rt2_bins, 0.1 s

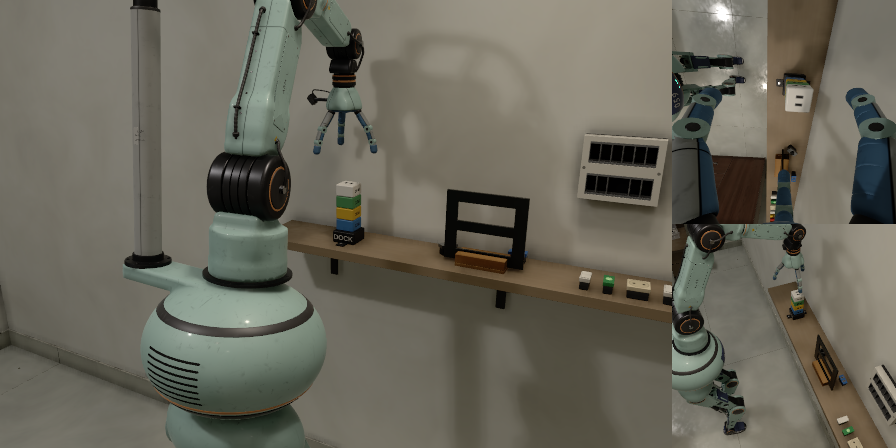R 469 88 267, 0 1 -100, 91 -41 0, 142, tips 0 -82 146, 71 41 146, -71 41 146. Base. Camera -827 -667 533, 82 49 -30, 51 -86 -1

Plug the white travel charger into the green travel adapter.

1 128 128 128 128 128 128 0 128 128 128 128 128 128 128 128 128 128 128 128
